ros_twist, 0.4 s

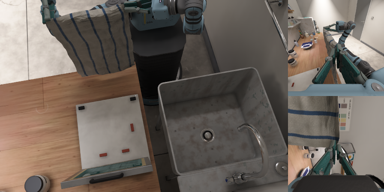R 262 -456 511, 100 3 2, -2 0 100, 1. L 284 -157 519, -31 -92 -25, -94 33 -5, 1. Camera 909 -213 1276, -35 5 -94, 18 98 -1

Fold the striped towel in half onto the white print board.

right_twist: {linear: {x: 0.019, y: 0.001, z: -0.067}, angular: {x: -0.01, y: 0.20, z: -0.13}}
right_gripper: {position: 0.000}
left_twist: {linear: {x: 0.019, y: -0.003, z: -0.071}, angular: {x: 0.03, y: 0.06, z: -0.03}}
left_gripper: {position: 0.000}
